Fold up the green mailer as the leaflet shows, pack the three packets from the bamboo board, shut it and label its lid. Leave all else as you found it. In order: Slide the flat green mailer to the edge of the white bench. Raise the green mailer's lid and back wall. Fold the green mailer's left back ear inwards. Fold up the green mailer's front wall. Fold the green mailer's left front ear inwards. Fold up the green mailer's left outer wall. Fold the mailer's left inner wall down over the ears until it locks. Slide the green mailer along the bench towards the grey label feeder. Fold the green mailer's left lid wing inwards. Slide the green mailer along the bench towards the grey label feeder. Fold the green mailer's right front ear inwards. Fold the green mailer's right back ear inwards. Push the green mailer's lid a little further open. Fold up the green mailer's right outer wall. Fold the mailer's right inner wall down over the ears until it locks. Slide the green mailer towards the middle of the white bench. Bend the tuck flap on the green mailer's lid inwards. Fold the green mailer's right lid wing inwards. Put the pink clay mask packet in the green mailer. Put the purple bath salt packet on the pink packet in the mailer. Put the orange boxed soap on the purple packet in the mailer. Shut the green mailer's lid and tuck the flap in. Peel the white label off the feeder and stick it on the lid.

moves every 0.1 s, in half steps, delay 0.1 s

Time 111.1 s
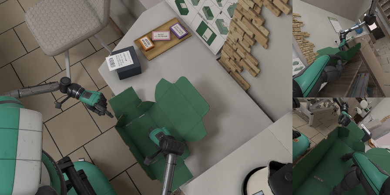C565 R497825343506600493448509585096t515487623i524605624m505609626r490541566l479539560e487775249 L434830384555572458429567522000t532422594i529388621m505459564r490463559l478463554e324779381

R462406480496554498500m501495500 L462434555475482509500i499502501e468478486
R459430478496560500500m501492500 L487436542469476512500e476488483
R468462486498562504500m501492500 L518446532463468514500e490498487
R477486495499564508500 L550460531461464514500e504508496
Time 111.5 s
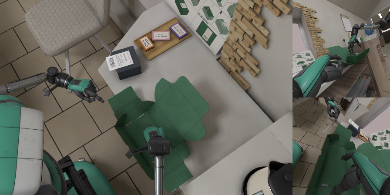C565 R489809340502599487483514598096t515487623i524605624m506610625r490541566l479539560e488772241 L426818395555568452423563500000t532422594i529390621m505459564r490463559l478463554e317774378

R478494499499564508500 L575466536461462513500e520508518
R474494501499564508500 L591470538463462512500e533498543
R470494501499564508500 L599474537465464512500e545488559
R468496502499562506500 L586482530473472509500e545486555
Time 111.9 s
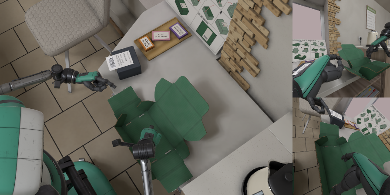C565 R484806339491599488529514595096t515487623i524605624m506607625r490541566l479539560e486775240 L441809402562560449422550463000t532422594i529390621m505459564r490463559l478463554e321774383

R468496502499562506500 L546492519486484504500
R472496501501554506500
R484498500500530504500
hold
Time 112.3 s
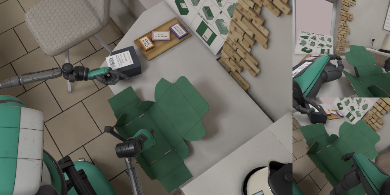C565 R477805339482598493566517573096t515487623i524605624m506607625r490541566l479539560e483780244 L453807406566555449426541447000t532422594i529390621m505459564r490463559l478463554e327773390

hold
hold
hold
L500500498
